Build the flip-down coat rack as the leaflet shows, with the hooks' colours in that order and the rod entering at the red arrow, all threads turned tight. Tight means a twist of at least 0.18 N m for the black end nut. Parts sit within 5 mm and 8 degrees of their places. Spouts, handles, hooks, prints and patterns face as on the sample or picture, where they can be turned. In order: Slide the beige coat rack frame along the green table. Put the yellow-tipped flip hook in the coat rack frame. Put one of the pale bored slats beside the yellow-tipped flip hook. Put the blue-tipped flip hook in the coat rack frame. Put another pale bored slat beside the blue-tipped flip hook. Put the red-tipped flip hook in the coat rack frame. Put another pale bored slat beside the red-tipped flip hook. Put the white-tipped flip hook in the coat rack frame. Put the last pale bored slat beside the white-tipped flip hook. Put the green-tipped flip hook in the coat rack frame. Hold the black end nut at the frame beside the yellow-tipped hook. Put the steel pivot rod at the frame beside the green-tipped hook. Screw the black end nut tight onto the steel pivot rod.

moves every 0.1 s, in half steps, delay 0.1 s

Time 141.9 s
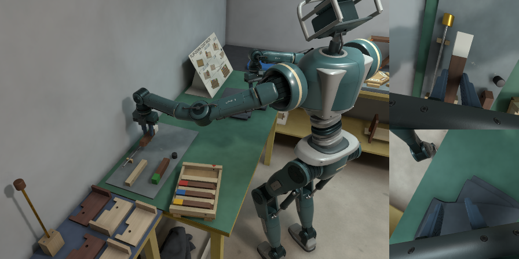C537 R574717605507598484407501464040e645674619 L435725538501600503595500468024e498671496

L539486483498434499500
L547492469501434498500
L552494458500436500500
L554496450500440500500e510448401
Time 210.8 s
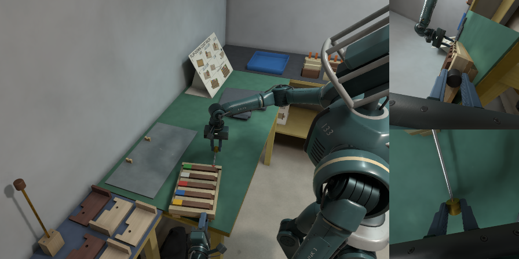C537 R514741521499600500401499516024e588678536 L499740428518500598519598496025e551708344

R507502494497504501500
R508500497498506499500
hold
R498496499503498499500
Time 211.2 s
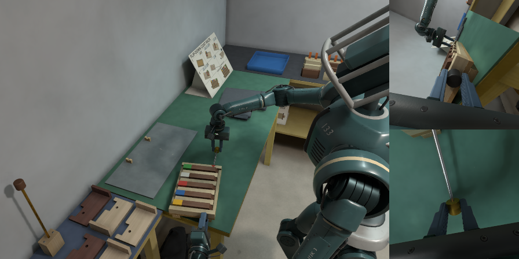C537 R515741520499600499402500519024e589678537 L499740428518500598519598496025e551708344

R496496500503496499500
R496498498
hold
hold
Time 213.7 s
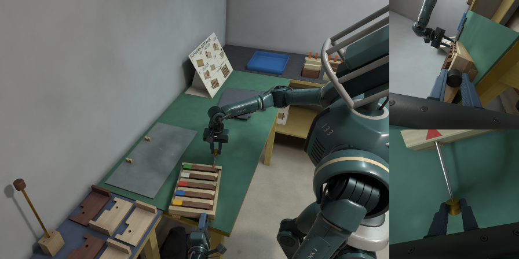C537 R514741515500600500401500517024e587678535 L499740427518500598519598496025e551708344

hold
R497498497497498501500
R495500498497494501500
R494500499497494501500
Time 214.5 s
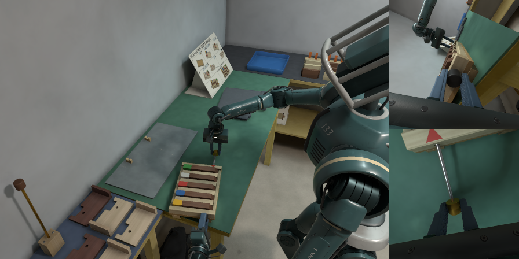C537 R513741514499600499401499516024e587678535 L499740428518500598519598496025e551708344

R502498496498502499500
R497496497502498501500
hold
R498498499500498500500
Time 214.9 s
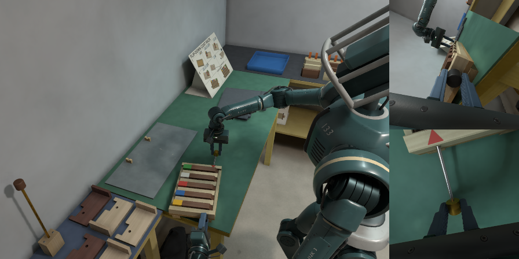C537 R514741514499600500402500517024e587678535 L499740428518500598519598496025e551708344

hold
hold
hold
R499498497
R499498493
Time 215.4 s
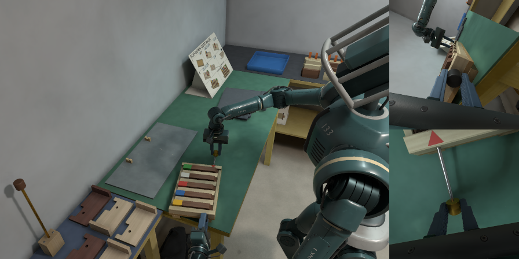C537 R513741514500600500401500517024e586678534 L499740428518500598519598496025e551708344

R498498490
R499498488
R499498488
R499498488
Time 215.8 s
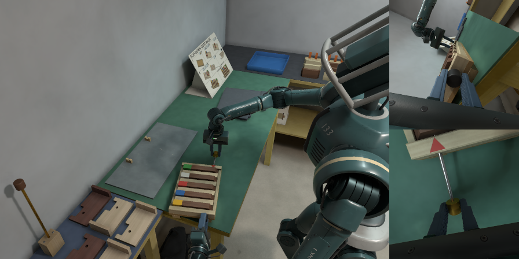C537 R513741512500600500401499517024e586678534 L499740428518500598519598496025e551708344

R499498488
R499498488
R498498490
R498500490
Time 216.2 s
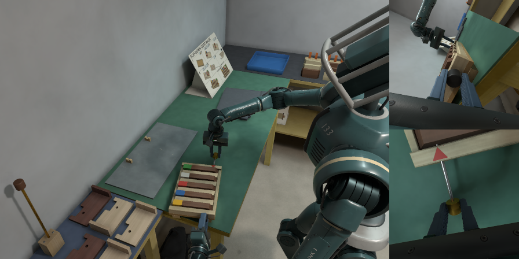C537 R513741509500600500401499517024e585679533 L499740428518500598519598496025e551708344

R498500490
R499498488
R499498488
R497498488
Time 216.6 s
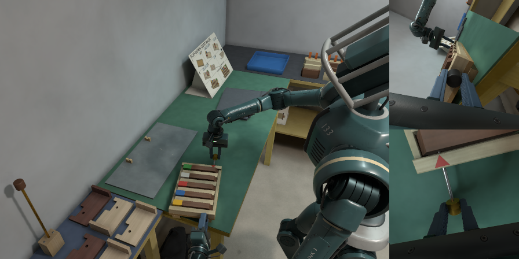C537 R512741507500600500401500517024e584679532 L499740428518500598519598496025e551708344

R496498489
R498498490
R498498490
R499500488
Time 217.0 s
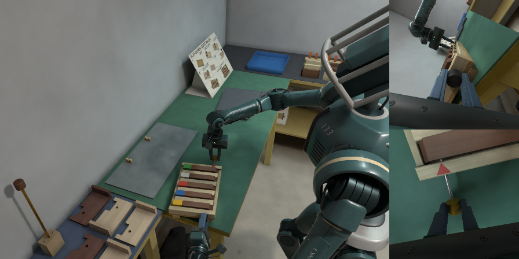C537 R512741505500600500401500517024e583679531 L499740428518500598519598496025e551708344

R498500490
R499498488
R499498488
R497498488
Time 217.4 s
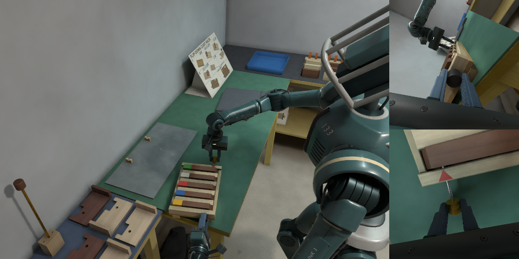C537 R512741502500600500401500517024e582680530 L499740428518500598519598496025e551708344

R496498489
R498498490
R498498490
R499500488
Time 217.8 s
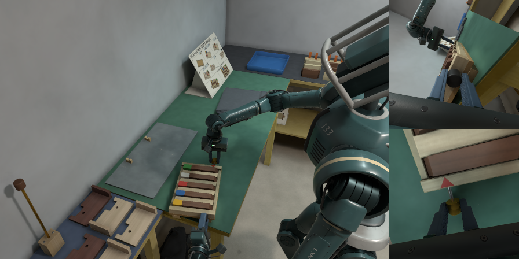C537 R511741500499600500401499517024e581680529 L499740428518500598519598496025e551708344

R499500488
R499498488
R499498488
R498498490
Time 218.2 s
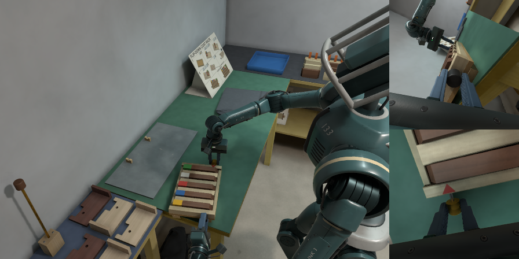C537 R511741497499600500401499517024e580680528 L499740428518500598519598496025e551708344

R499498493
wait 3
R500500496498502499500
hold
R499498497
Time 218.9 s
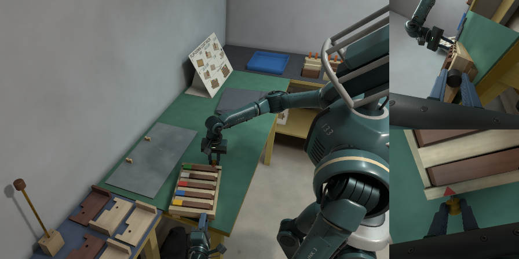C537 R511741497500600500401500517024e580680528 L499740428518500598519598496025e551708344

R499498497497500501500
R499498497497498501500
R499498497497496501500
R499498497497498501500
R502498496496500500500
R502498496496502500500
hold
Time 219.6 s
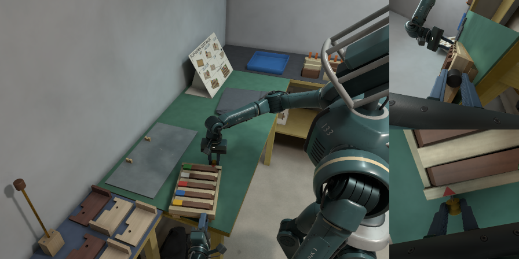C537 R511741497500600500401500517024e580680528 L499740428518500598519598496025e551708344

hold
R499498497499500502500
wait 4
R499498497500500500500
hold
R501498498500502500500
hold
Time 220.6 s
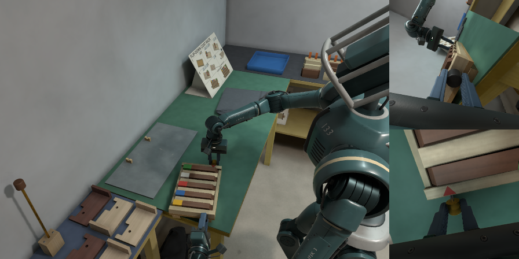C537 R511741497499600500401499517024e580680528 L499740428518500598519598496025e551708344

R499500497500500500500
R498500499500498500500
R499498502498496499500
R500498500
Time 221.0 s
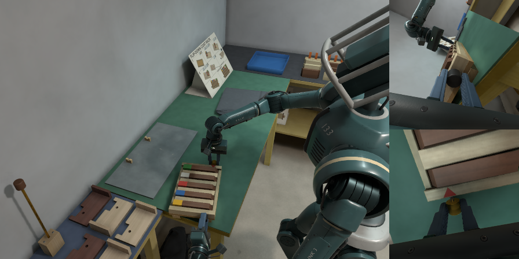C537 R510741496500600501401499517024e580680528 L499740428518500598519598496025e551708344

R501500498497500501500
R502500496497502501500
hold
R499498497
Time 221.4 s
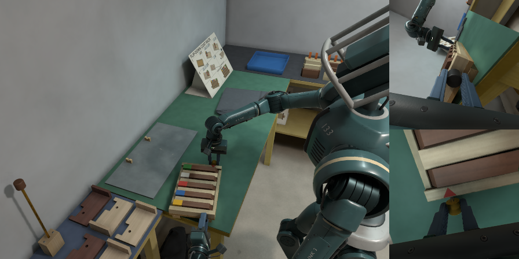C537 R510741496500600500401500517024e580680528 L499740428518500598519598496025e551708344

R500498496497500501500
R499498497497498501500
R497498497497496501500
hold
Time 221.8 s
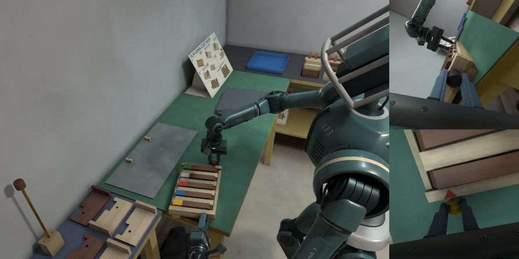C537 R510741496500600500401500517024e580680528 L499740428518500598519598496025e551708344

R500498496497500501500
hold
R502498496500500500500
hold
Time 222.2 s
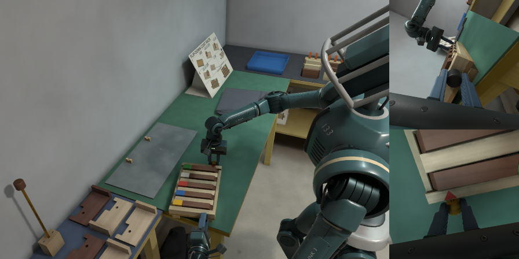C537 R510741495499600499401499516024e579680527 L499740428518500598519598496025e551708344

hold
R499498497
R497500497500500500500 L498500499
R498500495 L499500497
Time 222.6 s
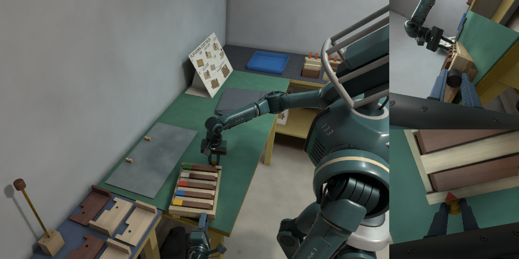C537 R510741495499600500401499517024e579680527 L499740428518500598519598496025e551708344

R500498496
R501498494
R499500493 L499498502
hold
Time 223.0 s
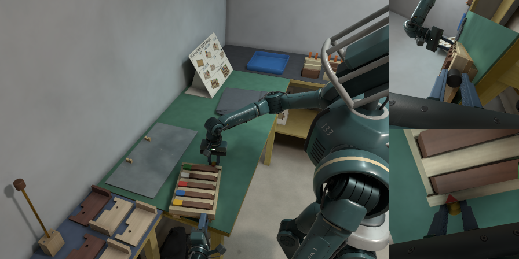C537 R510741494499600500401499517024e579680527 L499740427519500598519598496025e551708344

hold
hold
L500500504510500546500
L500500504519500592500
L503498503522498611500
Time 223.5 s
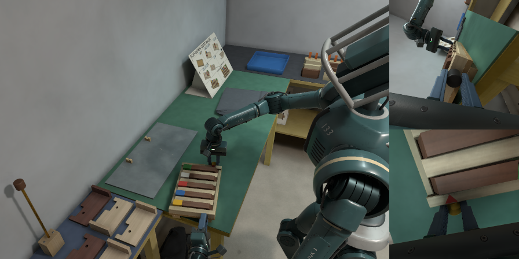C537 R510741494499600500401499517024e579680526 L499740427519500598506600499025e551708344

L503498503521498613500
L502498505521500613500
L500500504521500613500e511514520
L502500505523500614500
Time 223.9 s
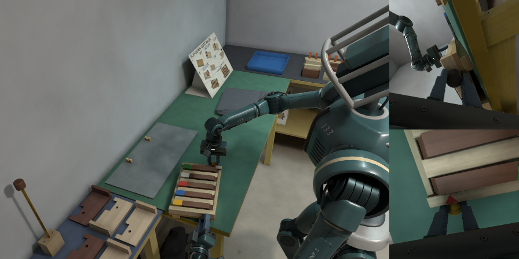C537 R510741494499600500401499517024e579681526 L499740427519500598431571513025e553710346

L503500503524500612500
L503500503522500611500
L503498503521500613500
L503498503523500614500
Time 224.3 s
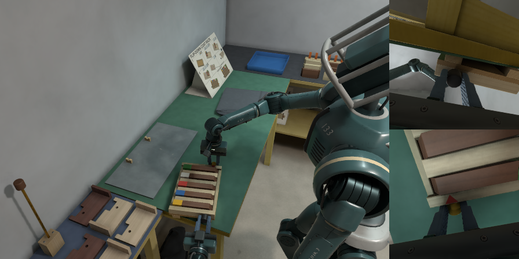C537 R510741494499600500401499516024e579681526 L499740427519500598402494519025e555712350

L503500503523500614500
L503500503521500613500e509508519
L503500503522500611500
L503500503522500611500
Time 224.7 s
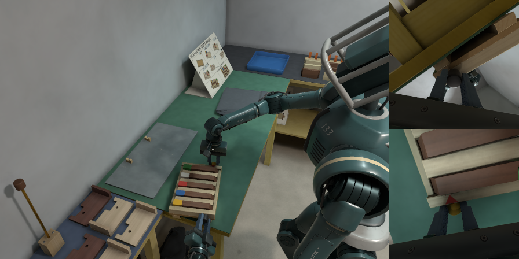C537 R510741494499600500401499516024e579680526 L499740427519500598440421512025e556714352

L503500503523500614500
L503500503523500614500
L503500503521500613500
L503500503521500613500e506508516
